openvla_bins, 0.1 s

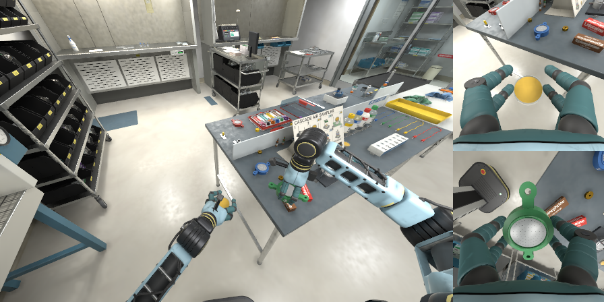R 224 142 553, 0 74 67, 46 -60 66, 64, tips 19 -41 131, 19 40 131, -19 40 131, -19 -41 131. L -8 199 610, 36 -16 92, 85 45 -26, 48, tips 19 32 131, 19 -32 131, -19 -33 131, -19 33 131. Base. Camera 699, 0 -74 -67

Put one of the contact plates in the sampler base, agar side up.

128 128 128 128 128 128 111 128 128 128 128 128 128 128 128 128 128 129 128 128 128 128 128 128 128 109 128 128 128 128 128 128 128 129 128 128 128 128 124 125 129
